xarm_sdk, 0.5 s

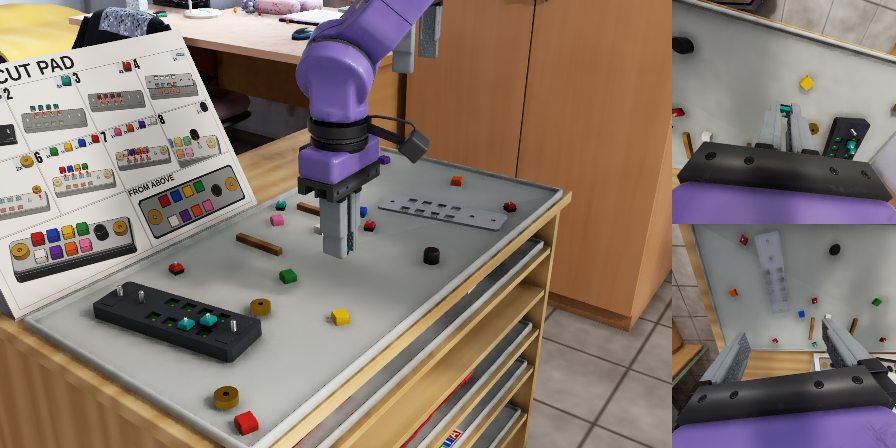R 501 0 248, 0 0 -100, 0 100 0, 94. L 484 287 89, 0 0 -100, 15 99 -1, 12. Base. Camera 167 959 469, 39 -81 -43, -90 -43 -1
right.set_servo_cartesian([500.9, -0.3, 248.3, 180.0, 0.0, 180.0])
right.set_gripper_position(850)
left.set_servo_cartesian([484.4, 287.3, 89.2, -179.7, -0.1, 171.2])
left.set_gripper_position(111)
base.move(0.0, 0.0, 0.0)

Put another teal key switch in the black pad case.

right.set_servo_cartesian([500.9, -0.5, 248.3, 180.0, -0.1, 180.0])
left.set_servo_cartesian([584.0, 390.2, 87.8, -179.9, -0.1, 176.1])
left.set_gripper_position(2)
